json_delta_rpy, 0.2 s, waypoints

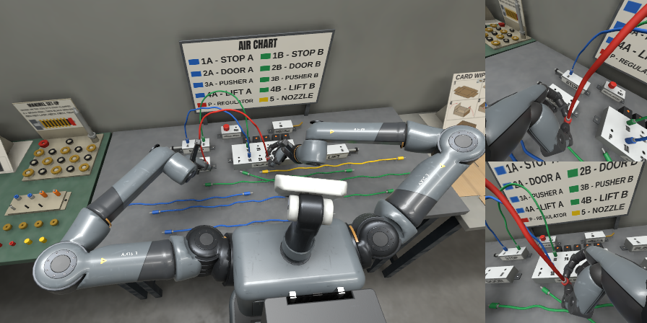R 454 0 112, 3 68 -73, 96 -21 -16, 0, tips 13 35 107, 25 56 110, 6 46 63, -14 43 56. L 450 226 114, 34 -62 -71, -61 -71 34, 0, tips 16 -34 108, 25 -57 110, 6 -45 63, -14 -43 56. Base. Camera -157 119 854, 64 -3 -77, -8 -100 -3

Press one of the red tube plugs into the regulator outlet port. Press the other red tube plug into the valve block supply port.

{"right": {"position": {"x": 1.6, "y": -0.1, "z": -0.1}, "thumb": {"thumb_x": 4.1, "thumb_y": 10.5, "thumb_z": -4.7}, "index": {"index_x": -1.0, "index_y": -10.7, "index_z": -6.8}, "middle": {"middle_x": 0.0, "middle_y": 0.0, "middle_z": 0.1}, "ring": {"ring_x": -0.1, "ring_y": -0.1, "ring_z": 0.0}}, "left": {"position": {"x": 0.1, "y": -1.4, "z": -0.2}, "rotation": {"roll": 0.5, "pitch": -0.2, "yaw": -0.3}, "thumb": {"thumb_x": 3.4, "thumb_y": -12.4, "thumb_z": -6.1}, "index": {"index_x": -1.0, "index_y": 12.0, "index_z": -7.9}, "middle": {"middle_x": 0.0, "middle_y": 0.0, "middle_z": 0.1}, "ring": {"ring_x": -0.1, "ring_y": 0.0, "ring_z": 0.1}}}
